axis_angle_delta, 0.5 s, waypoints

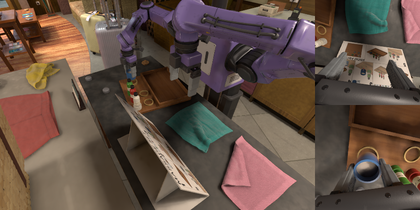R 359 -313 94, 0 0 -100, -25 97 0, 54. L 351 190 323, 0 0 -100, 0 100 0, 94. Base. Camera 652 572 673, -34 -65 -68, -87 49 -2

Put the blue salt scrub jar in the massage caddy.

right position: 0.0 0.0 -0.8; rotation: 0.43 -0.71 -0.55 0.6; gripper: 5.0
left position: -0.1 0.0 0.1; rotation: -0.31 -0.95 0.05 0.1
base: 0.1 0.0 0.0
